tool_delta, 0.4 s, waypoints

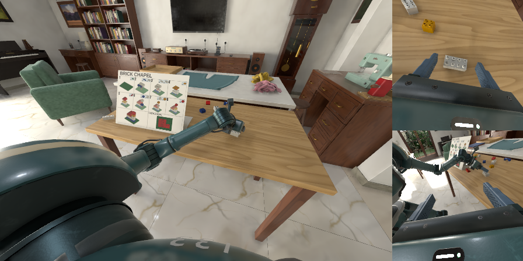R 380 221 91, -73 19 65, 66 -3 75, 110. L 187 378 531, 44 63 64, 83 -1 -57, 86. Base. Head 36 37. Camera 1199, 0 61 80, 100 0 0

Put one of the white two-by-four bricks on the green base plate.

R500500500 L481499540 B500500500
